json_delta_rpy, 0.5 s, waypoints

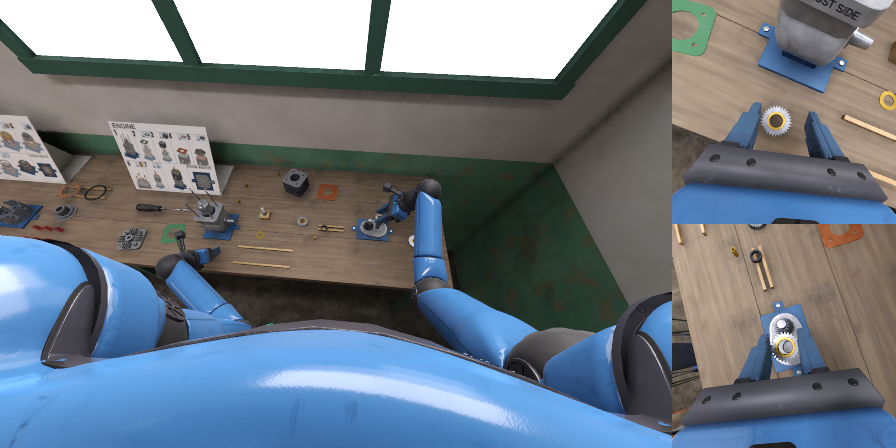R 572 -125 118, 7 53 -85, 99 -14 -1, 38. L 400 537 40, 56 13 -82, 22 -98 0, 62. Base. Head 5 60. Camera 97 5 860, 50 4 -87, 9 -100 0

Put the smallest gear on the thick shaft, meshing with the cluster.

{"right": {"position": {"x": 1.9, "y": -2.6, "z": -12.7}, "rotation": {"roll": -0.3, "pitch": -0.1, "yaw": -0.2}, "grip": 0.01}, "left": {"position": {"x": -0.3, "y": 0.2, "z": 0.0}}, "base": {"forward": 0.2, "left": 0.0, "turn_left": 0.0}, "head": {"pan": 0.0, "tilt": -0.1}}
